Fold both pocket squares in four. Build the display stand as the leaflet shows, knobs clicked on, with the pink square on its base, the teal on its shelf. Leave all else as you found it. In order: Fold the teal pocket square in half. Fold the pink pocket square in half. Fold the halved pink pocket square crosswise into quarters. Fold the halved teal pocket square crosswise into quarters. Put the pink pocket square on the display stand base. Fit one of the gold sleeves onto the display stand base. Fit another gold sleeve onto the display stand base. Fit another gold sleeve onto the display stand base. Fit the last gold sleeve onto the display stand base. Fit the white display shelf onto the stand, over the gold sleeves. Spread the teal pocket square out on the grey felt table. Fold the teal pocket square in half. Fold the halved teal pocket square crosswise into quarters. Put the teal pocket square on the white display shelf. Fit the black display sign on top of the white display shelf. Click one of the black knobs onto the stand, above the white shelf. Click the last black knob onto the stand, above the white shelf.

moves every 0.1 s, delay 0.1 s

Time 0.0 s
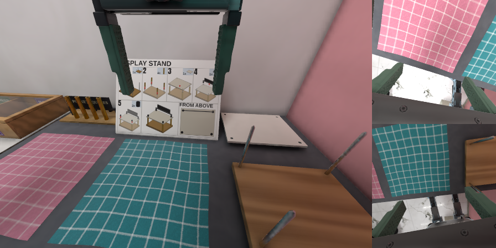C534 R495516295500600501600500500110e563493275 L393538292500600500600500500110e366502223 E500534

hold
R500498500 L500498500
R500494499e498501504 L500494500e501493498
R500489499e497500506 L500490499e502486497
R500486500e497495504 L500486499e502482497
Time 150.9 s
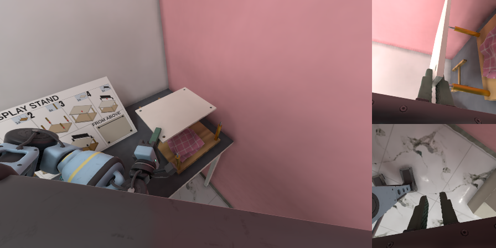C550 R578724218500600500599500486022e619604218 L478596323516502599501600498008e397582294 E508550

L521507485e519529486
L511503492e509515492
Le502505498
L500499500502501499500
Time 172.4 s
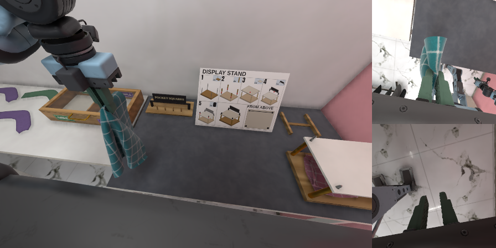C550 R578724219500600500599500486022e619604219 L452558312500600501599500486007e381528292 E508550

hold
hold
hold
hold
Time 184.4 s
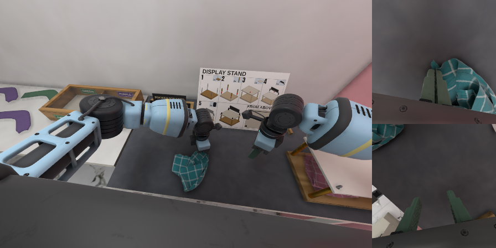C550 R565616313498600501554500584048e626557265 L516643330500600500521500402001e444565312 E508550

R492495502505497510500e507497490 L496455499
R491494502505497511500 L495451498
R490493503505497511500 L494451498499500500500e488472504
R491494503504497510500 L493452498499500499500e486472504
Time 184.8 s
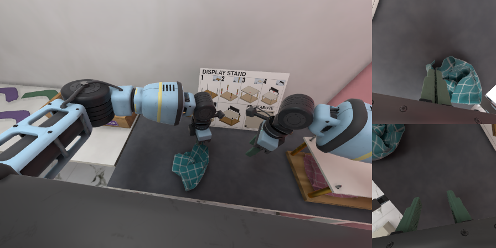C550 R561614315483598508550502587048e629557262 L514623330500600500521500402001e440556315 E508550

R491494503505497510500 L493452498500500498500e485474502
R491494502505498510500 L491453498500500498500e484476500
R491493502505498511500 L491451498500500498500e484475499
R490494502505497511500 L491453497500500497500e484477499
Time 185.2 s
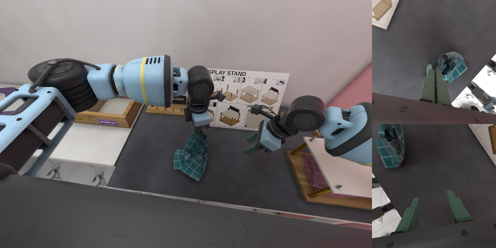C550 R557611316468594514546503589048e632558257 L510602329503600500521499402001e433544316 E508550

R490493502505497510500 L490453498500500497500e485479498
R491492503505497510500 L489452498500500497500e485478496
R491492503505497511497 L490452498501500497500e486477495
R491494502505497511500 L491453498501500497500e488479495
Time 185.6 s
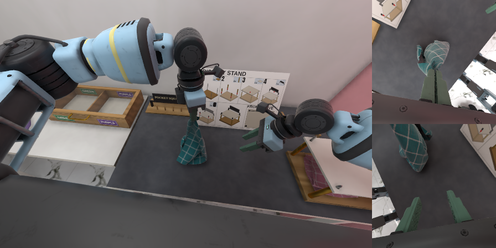C550 R553607317453586519542503591047e634559253 L506580328508600501521499402001e426534315 E508550

R492493502505497510500 L490453498500500497500e488479494
R491492502505497510500 L490452498500500497500
R491492502504497511500 L490452498501500497500
R491493502504497511500 L490453498501500497500
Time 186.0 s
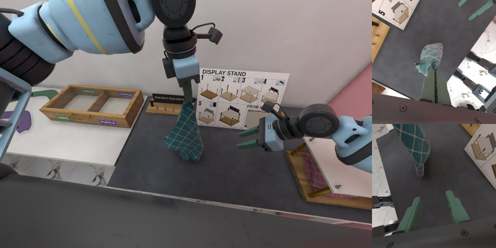C550 R549604318439576522537502593045e635561250 L501559327513599502521499402001e421524312 E508550

R492492502505498510500 L490453498501500497500
R491492502505498510500 L490453498500500497500e494477491
R491492502505497510500 L491455498500500497500
R494494501504498508500 L493464499501500498500
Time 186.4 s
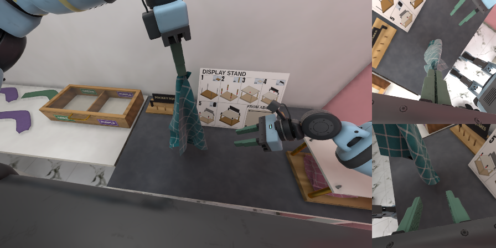C550 R545600319427564525533501594045e636563247 L497538325518598503521499402001e417515309 E508550

R496496501502499506500 L495477500501500498500
R498499500501499503500 L498489500500500499500
hold
R500499500
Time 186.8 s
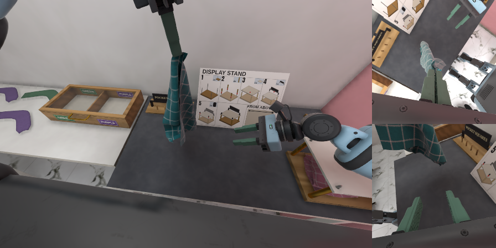C550 R544599319422558525531500595045e636565246 L495529325520598503521499402001e417510306 E508550

hold
hold
hold
hold
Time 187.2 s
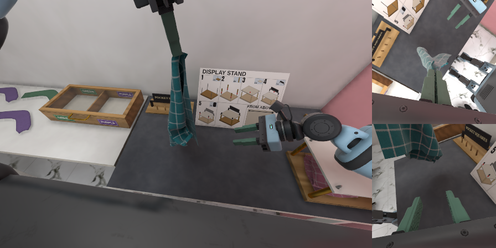C550 R544599319422558526531500595045e636565246 L495529325520598503521499402001e417510307 E508550

hold
hold
hold
hold
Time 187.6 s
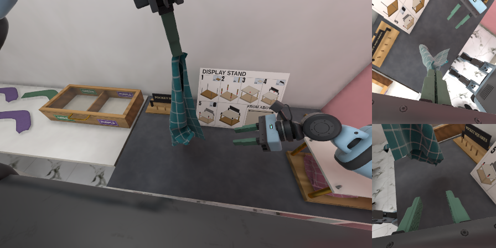C550 R544599319422558526531500595045e636565246 L495529325520598503521499402001e417510307 E508550

hold
hold
hold
hold
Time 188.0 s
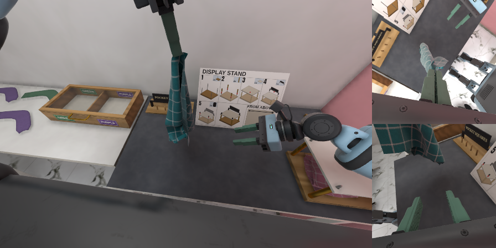C550 R544599319422558526531500595045e636565246 L495529325520598503521499402001e417510307 E508550

hold
hold
hold
hold
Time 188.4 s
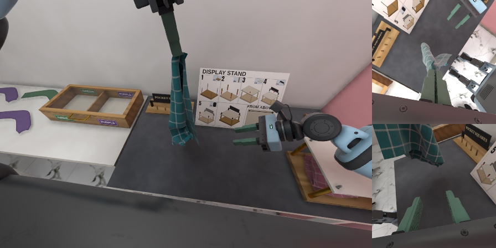C550 R544599319422558526531500595045e636565246 L495529325520598503521499402001e417510307 E508550

hold
hold
hold
hold
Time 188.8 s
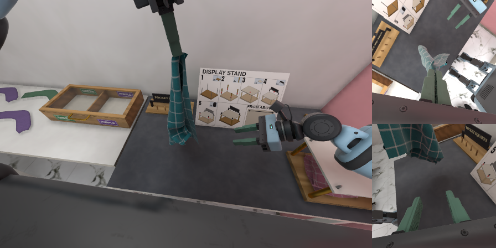C550 R544599319422558526531500595045e636565246 L495529325520598503521499402001e417510307 E508550

hold
hold
hold
hold
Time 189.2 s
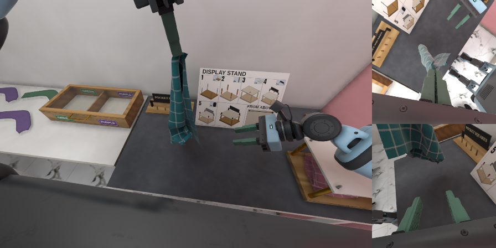C550 R544599319422558526531500595045e636565246 L495529325520598503521499402001e417510307 E508550

hold
hold
hold
hold
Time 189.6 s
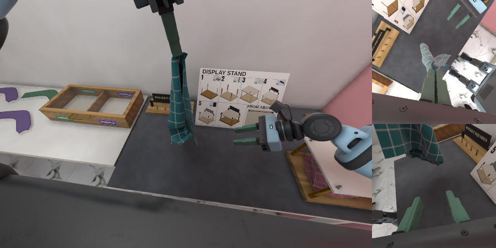C550 R544599319422558526531500595045e636565246 L495529325520598503521499402001e417510307 E508550

hold
hold
hold
hold
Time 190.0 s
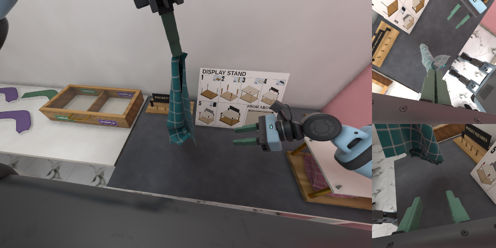C550 R544599319422558526531500595045e636565246 L495529325520598503521499402001e417510307 E508550

hold
hold
hold
hold
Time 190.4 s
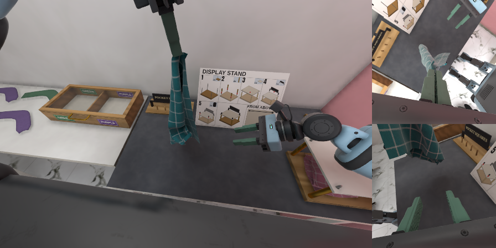C550 R544599319422558526531500595045e636565246 L495529325520598503521499402001e417510307 E508550

hold
hold
hold
hold
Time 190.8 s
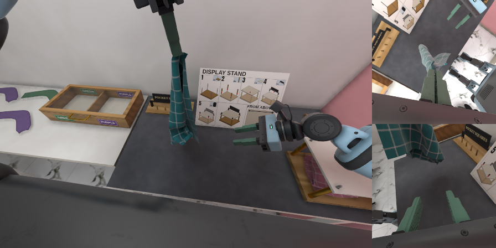C550 R544599319422558526531500595045e636565246 L495529325520598503521499402001e417510307 E508550

hold
hold
hold
hold
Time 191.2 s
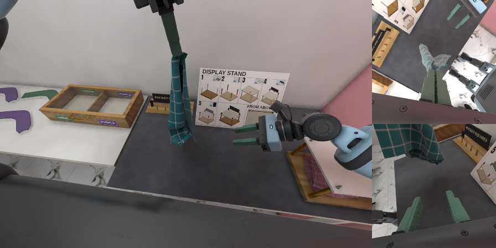C550 R544599319422558526531500595045e636565246 L495529325520598503521499402001e417510307 E508550

hold
hold
hold
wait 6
R498499500500500501500 L500500500500497500500
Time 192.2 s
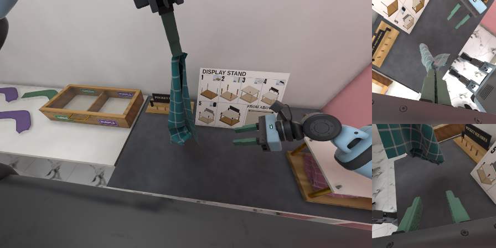C550 R544599319422558526531500595045e636565246 L495529325520598503521499402001e417510307 E508550

R497496500501500503500 L500500500500494500500
R495493500502501504500 L500500500499489501500
R494491499502502505497 L500500500499485501500
R493490499502502507500 L501499500499483501500
